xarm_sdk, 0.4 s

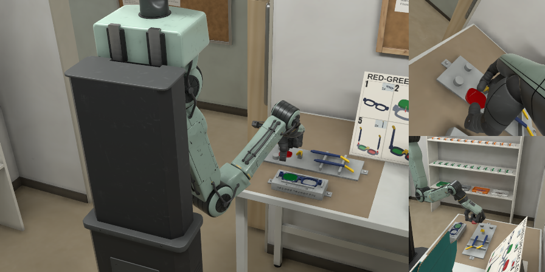R 584 -159 55, 1 0 -100, 100 3 1, 16, tips 22 31 129, 23 80 131, 8 53 78, -13 49 71. Base. Camera -936 -525 1078, 78 35 -52, 38 -92 -4
arm.set_servo_cartesian([584.1, -159.4, 55.2, 179.6, 0.2, 91.7])
arm.set_gripper_position(117)
arm.move_thumb(22.4, 31.3, 129.1)
arm.move_index(23.3, 79.6, 131.1)
arm.move_middle(7.9, 52.8, 78.4)
arm.move_ring(-13.4, 49.1, 70.7)
base.move(0.0, 0.0, 0.0)

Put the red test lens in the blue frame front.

arm.set_servo_cartesian([522.5, -226.1, 55.4, 179.9, -0.1, 88.4])
arm.set_gripper_position(7)
arm.move_thumb(22.3, 34.3, 127.6)
arm.move_index(23.5, 75.1, 129.5)
arm.move_middle(7.9, 53.3, 78.0)
arm.move_ring(-13.4, 50.9, 69.1)
